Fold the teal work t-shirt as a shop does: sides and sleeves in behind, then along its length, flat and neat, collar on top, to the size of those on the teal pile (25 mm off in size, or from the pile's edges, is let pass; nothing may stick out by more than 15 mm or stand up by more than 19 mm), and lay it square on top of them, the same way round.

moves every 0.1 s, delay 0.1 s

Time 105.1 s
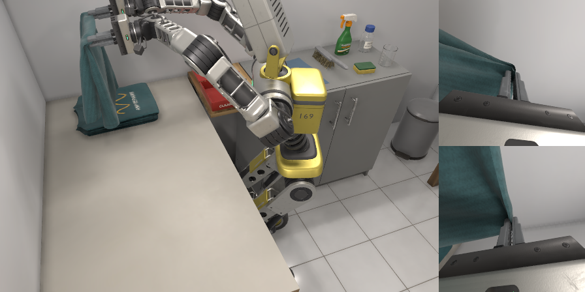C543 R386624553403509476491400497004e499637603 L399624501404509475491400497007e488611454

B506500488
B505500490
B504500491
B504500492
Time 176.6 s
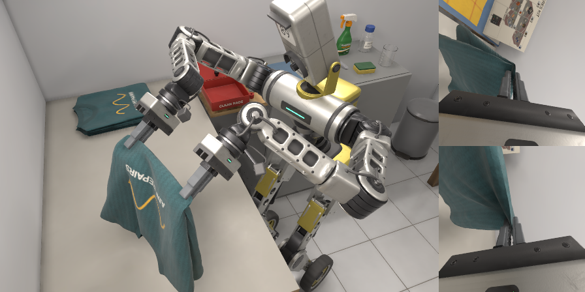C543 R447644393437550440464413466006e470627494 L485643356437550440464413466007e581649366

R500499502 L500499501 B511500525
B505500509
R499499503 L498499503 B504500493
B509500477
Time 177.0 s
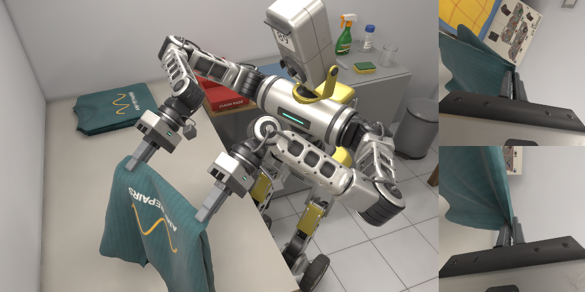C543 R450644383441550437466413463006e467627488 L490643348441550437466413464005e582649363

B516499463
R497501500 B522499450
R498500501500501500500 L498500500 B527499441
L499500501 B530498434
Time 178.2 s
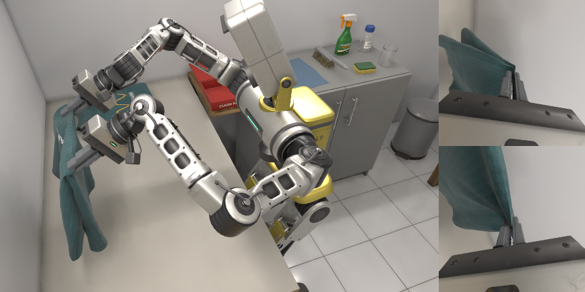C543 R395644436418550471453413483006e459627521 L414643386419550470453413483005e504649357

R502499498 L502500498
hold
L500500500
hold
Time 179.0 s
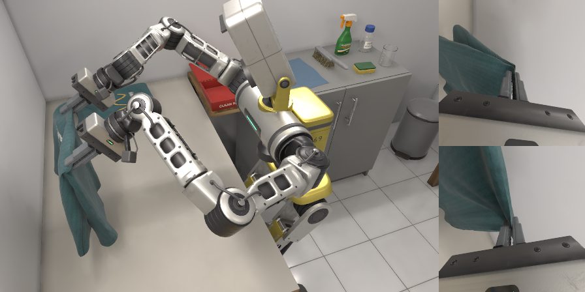C543 R395644435418550471453413483006e459627520 L415643386418550471453413483005e505649357

hold
hold
hold
hold
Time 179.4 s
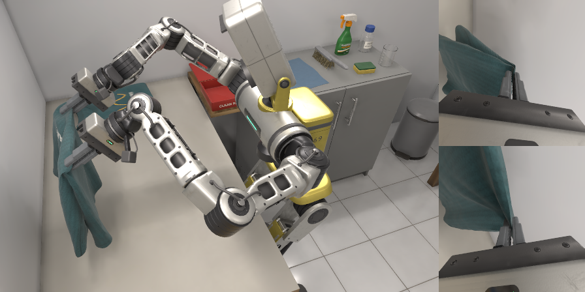C543 R395644435418550471453413483006e459627520 L415643386418550471453413483005e505649357

hold
hold
hold
hold
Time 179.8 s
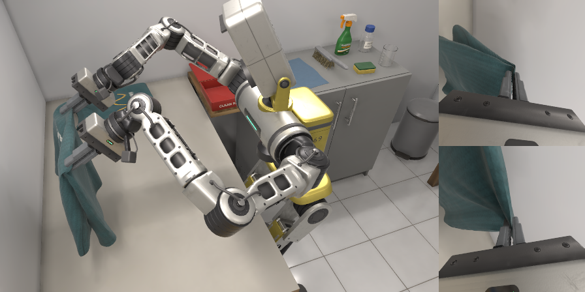C543 R395644435418550471453413483006e459627520 L415643386418550471453413483005e505649357

hold
hold
hold
hold
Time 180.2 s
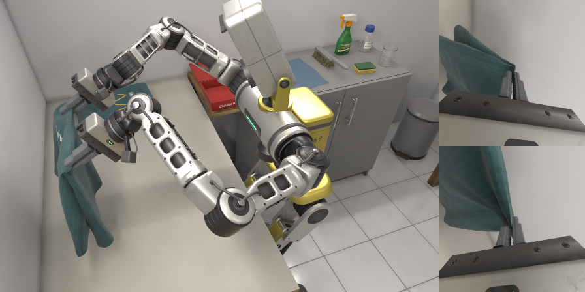C543 R395644435418550471453413483006e459627520 L415643386418550471453413483005e505649357

hold
hold
hold
hold
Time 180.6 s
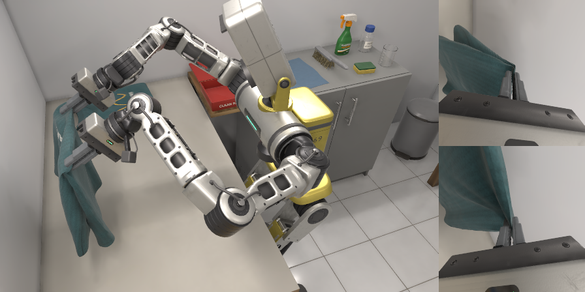C543 R395644435418550471453413483006e459627520 L415643386418550471453413483005e505649357

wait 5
R497501499 L497501499
R494503498 L494502498
R488505496 L488504496
R482507494 L482506494
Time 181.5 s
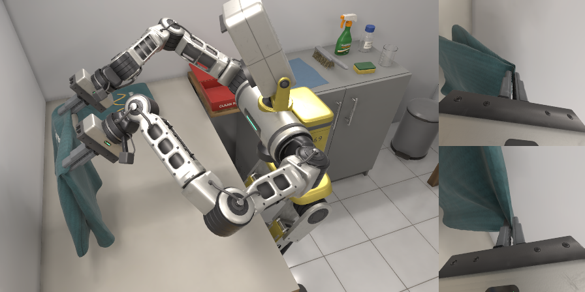C543 R392645434418550471453413483006e458628519 L412644385419550471453413483005e504650358

R475509491 L475509492
R470511489 L470512489
R464513487 L464513488
R461514487 L461514487
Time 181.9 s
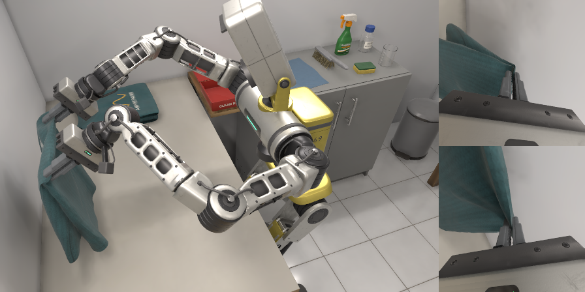C543 R379650430418550471453414483006e455633510 L398649380419550471453414483005e499652363

R463513488 L463514487500501501500
R468511489 L468512489
R474509490 L474509491
R480507493 L480507493
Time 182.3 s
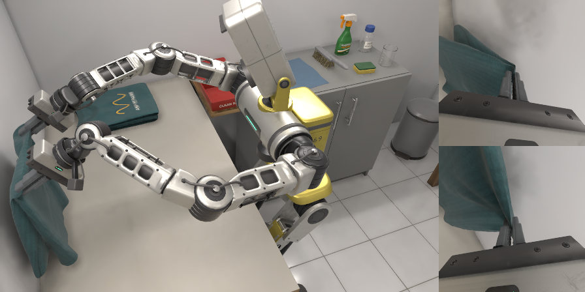C543 R364656425418550471453414483006e453640497 L384655375418550472453413483005e493654372

R486504495 L487504496
R492503497 L492503498
R498506499 L497506499
R501511501 L501512500
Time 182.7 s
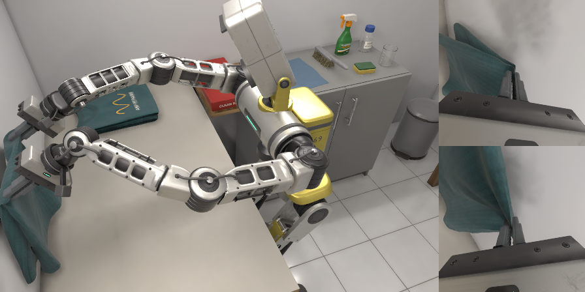C543 R360658424418550471453413483006e453643492 L380657374418550472453413483005e491654376

R505518502500500499500 L505518502500500499500
R509523503501500498500 L509522503500500498500
R515526506501500498500 L516526505501500497500e509511480
R522528508501500498500 L522529508
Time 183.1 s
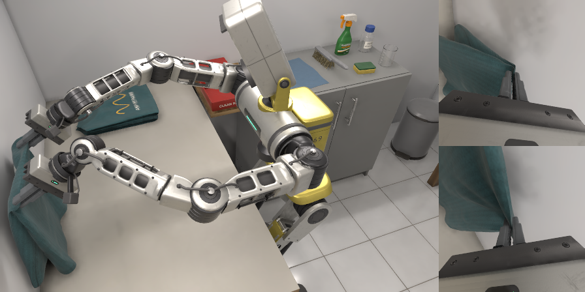C543 R364668425419552472451414483006e451645499 L384667375419552472451414483005e494659369

R528531510501500497500 L527531510501500498500
R531533511 L530533511501500497500
R532534512501501497500e500499523 L532534511501500496500
R533535512501500495500 L533535511501500496500
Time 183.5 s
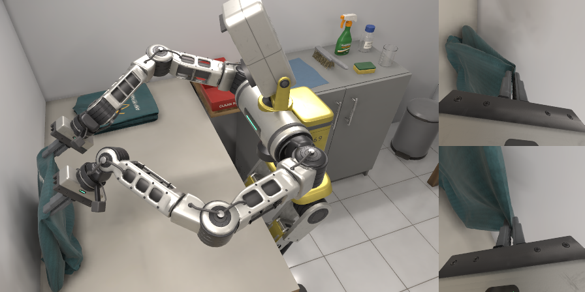C543 R377682430421555473448416482006e450645510 L397681380421555472448416482005e500668359

R533535511501500496500 L533535511501500496500
R533536511501500497500 L532535512501500496500
R533536512502500496500 L533535512501500496500
R533535512502500496500 L533535511502500496500e514514489
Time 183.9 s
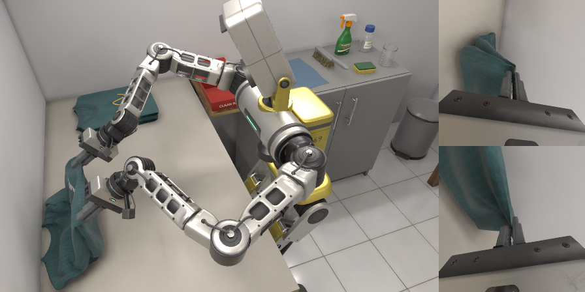C543 R392698435424559473444420480006e449648518 L412696385424559473444419481005e507675353

R533535511501500496500 L532535511502500496500e513511490
R532535511501500497500 L532535512501500497500e512513492
R532535512501500496500 L532535512501500496500e511517495
R533534512501500496500 L533534511501500496500e511516496
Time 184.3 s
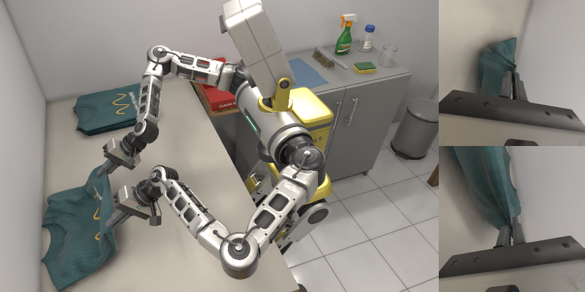C543 R407713440427564474440423479006e449653522 L426712390427563475440423479005e512682349

R533534512502500496500 L533533512501500496500
R533533512 L533532512501500497500
R533531512501501497500 L532531511501500496500
R532528511501501495500e499513497 L531529511501500496500
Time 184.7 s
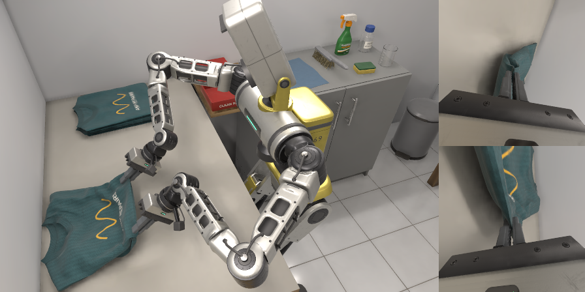C543 R422728445430567476437426478006e448661523 L441726395430567476436426478005e517689347

R530525510502500496500e499511496 L529525511501500496500
R527522510502499497500e499512499 L527522510501500497500
R523517509e499510500 L523518508501500498500
R519514507 L519513506
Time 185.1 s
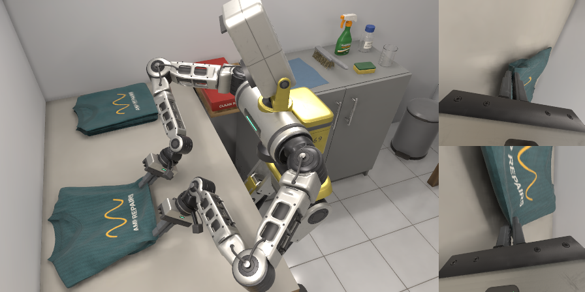C543 R433737449433571477434429476006e447665522 L453736400433570477434429477005e521694347

R514510504 L514509505
R509506503 L509506504
R505503502 L504503502
hold
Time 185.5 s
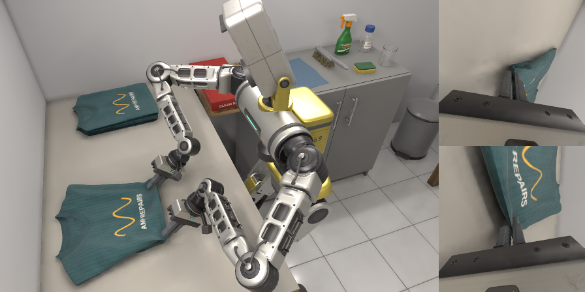C543 R438740451433570476434429477006e447668521 L457739401433570477433429477005e522696348

hold
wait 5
R500500500500500499516 L500499500500500500517
R499499500 L499498499
R497497499 L497497499
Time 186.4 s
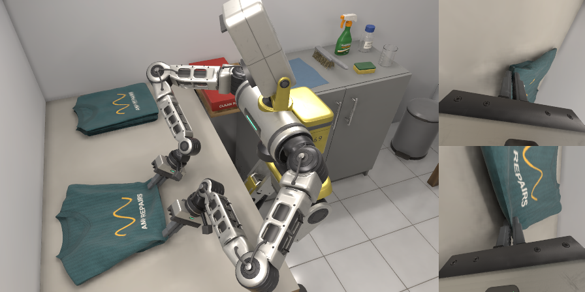C543 R438740451433571477433429477021e447668522 L457738401433570477434429477022e522696347

R497495499 L497496499
R502497501 L502497501
R508499503 L508499503
R513499505 L514499505
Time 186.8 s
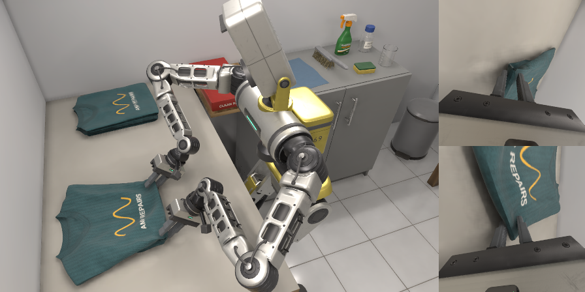C543 R438739451434571477433430477022e447667522 L457737401433570477433429477022e522696347

R516497506500500500503 L517498506500500500503
R514492505 L514493504
R509487503500501500500 L509487502500500499500
R504483503499502499500 L505483500499502498500
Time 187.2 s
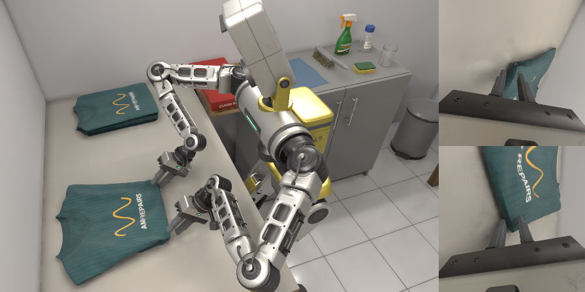C543 R444736453434571477433430477025e447667522 L463735403433571477433429477025e523696347

R500481503497504498505e502487507 L502482499497504498505e495486497
R497481502494507497500 L499480497494507497500
R494480501491510495503 L497480495491510495503
R491479501490512494500 L493480494489512494500
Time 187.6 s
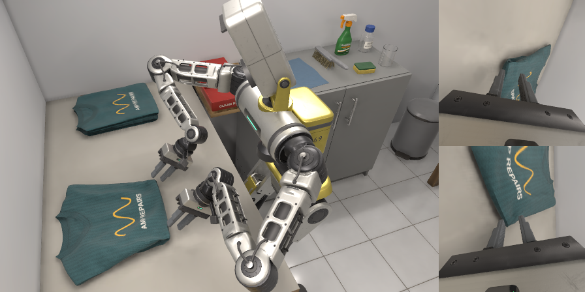C543 R444728454434572477429431487033e448662527 L464726402434572478429431487033e521689345

R489479501489513494504 L491480493489513494504
R486479500489513494500 L489480491490513494500
R483480499490513494504 L487481490490513494504
R481481498490513494500 L484482489489513494500
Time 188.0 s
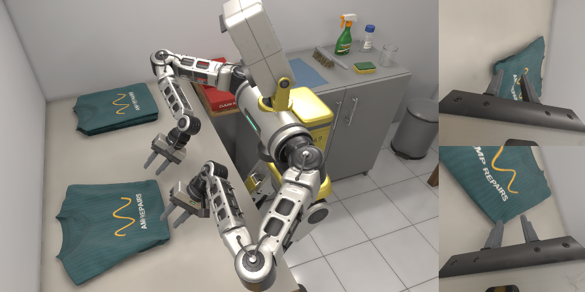C543 R439719454437574478423438513041e450660533 L460718399437574478423438513041e520680343

R480481497490514494503 L482482489490513494503
R478482496490514494500e502492503 L480483488490513494500
R476484496490513495504 L478484488490514494504
R474485496490513495500 L477485488490514494500
